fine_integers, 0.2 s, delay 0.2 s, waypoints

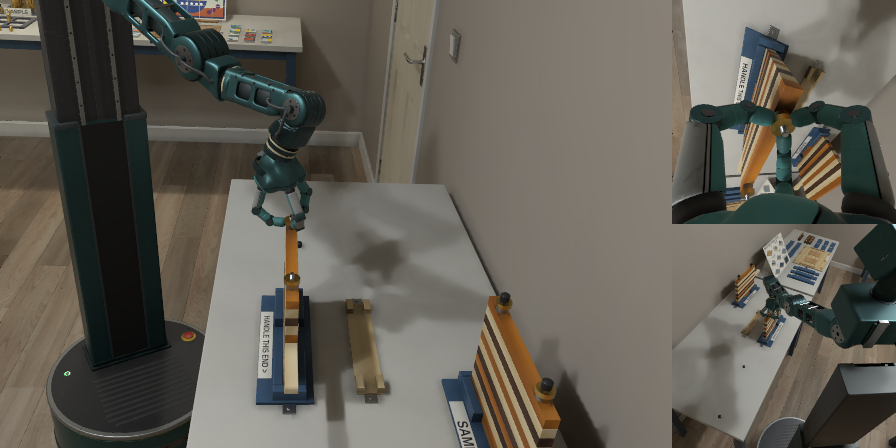R 605 202 222, 15 20 -97, 57 78 25, 21, tips 0 -20 135, 15 9 135, -16 9 136. Base. Camera 1570 -326 864, -73 47 -50, 52 85 6
60543,20248,22188,9365,28938,3667,2063,0,-2015,13499,1477,852,13515,-1615,932,13563,0,0,0

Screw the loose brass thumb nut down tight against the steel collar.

60721,20105,22284,16325,24991,3168,613,0,-528,12546,-413,-213,11898,465,-185,11904,14,0,-7
